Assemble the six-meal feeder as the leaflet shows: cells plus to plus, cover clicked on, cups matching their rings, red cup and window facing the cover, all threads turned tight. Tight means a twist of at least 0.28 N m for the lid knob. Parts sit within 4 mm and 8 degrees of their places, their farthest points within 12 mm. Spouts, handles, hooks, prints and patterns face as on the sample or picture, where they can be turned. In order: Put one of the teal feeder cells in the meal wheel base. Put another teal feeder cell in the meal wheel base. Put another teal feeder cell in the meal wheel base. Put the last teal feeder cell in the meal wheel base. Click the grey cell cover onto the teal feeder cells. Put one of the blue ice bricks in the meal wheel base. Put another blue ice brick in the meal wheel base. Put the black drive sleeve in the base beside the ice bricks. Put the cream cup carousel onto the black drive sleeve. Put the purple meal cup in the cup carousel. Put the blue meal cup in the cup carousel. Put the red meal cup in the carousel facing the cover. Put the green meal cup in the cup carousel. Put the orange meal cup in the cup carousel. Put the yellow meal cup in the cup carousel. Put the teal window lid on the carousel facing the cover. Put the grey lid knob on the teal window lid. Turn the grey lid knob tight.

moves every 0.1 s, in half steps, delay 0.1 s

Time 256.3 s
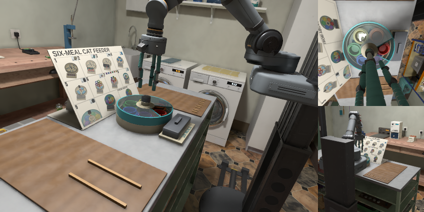C523 R496553447499600500596501526054e549451447

R505452499
R503472499
R500488500
hold
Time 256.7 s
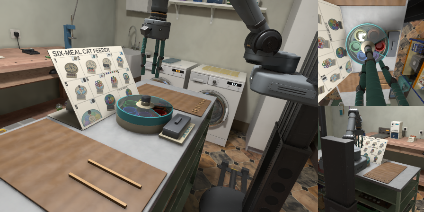C523 R498541447499600500597501526054e554446447

hold
hold
hold
hold
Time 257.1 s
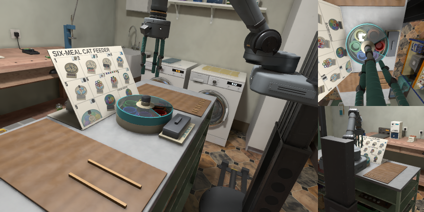C523 R497541447500600500596500526054e553446447

hold
hold
hold
hold
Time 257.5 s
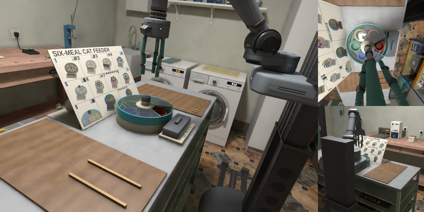C523 R497541447500600500596500526054e553446447

hold
hold
hold
hold
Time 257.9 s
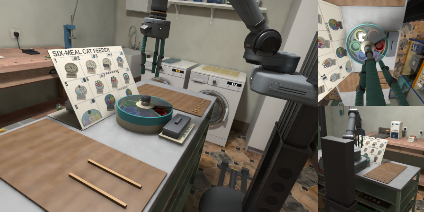C523 R497541447500600500596500526054e553446447

done
